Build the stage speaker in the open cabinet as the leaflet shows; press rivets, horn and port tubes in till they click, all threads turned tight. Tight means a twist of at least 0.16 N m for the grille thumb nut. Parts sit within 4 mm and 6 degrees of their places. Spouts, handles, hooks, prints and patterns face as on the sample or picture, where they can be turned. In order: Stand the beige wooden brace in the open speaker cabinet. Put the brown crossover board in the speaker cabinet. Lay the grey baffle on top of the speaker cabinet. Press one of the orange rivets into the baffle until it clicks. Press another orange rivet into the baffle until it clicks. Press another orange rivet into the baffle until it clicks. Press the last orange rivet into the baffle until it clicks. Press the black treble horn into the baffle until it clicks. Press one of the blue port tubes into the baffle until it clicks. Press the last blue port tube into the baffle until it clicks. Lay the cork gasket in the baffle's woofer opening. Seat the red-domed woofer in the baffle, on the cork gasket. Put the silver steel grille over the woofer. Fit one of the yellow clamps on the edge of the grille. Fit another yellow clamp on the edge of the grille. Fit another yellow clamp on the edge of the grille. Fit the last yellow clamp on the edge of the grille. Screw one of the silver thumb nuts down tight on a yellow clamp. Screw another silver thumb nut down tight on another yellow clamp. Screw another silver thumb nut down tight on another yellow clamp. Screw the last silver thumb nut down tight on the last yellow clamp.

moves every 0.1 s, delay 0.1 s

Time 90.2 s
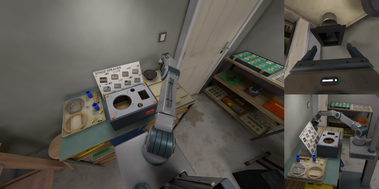C550 R563656493516575564403499524102e544597369

R500499500
hold
hold
hold
hold
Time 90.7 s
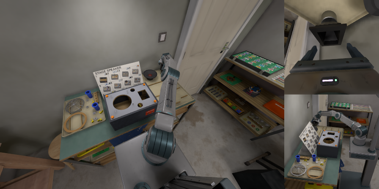C550 R563656493516574565403499524102e544597369

hold
R499500500
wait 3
R501503498
R501508496
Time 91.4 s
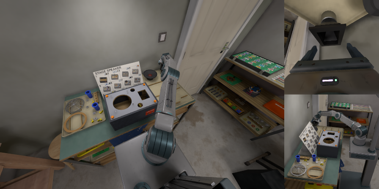C550 R562656493516574565403499524102e544597369

R502511497501500499500
R501511499
R500508500
R500505499
